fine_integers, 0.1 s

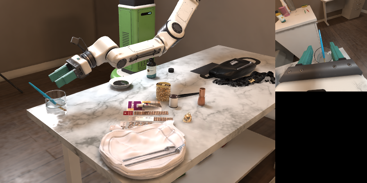R 390 -845 806, -16 -92 -37, -99 17 0, 58. Camera 1327 -1315 1209, -67 62 -41, 68 73 -1
38951,-84469,80574,13266,-15785,9055,5806

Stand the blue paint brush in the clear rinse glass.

39525,-81099,83136,13265,-15786,9051,8606
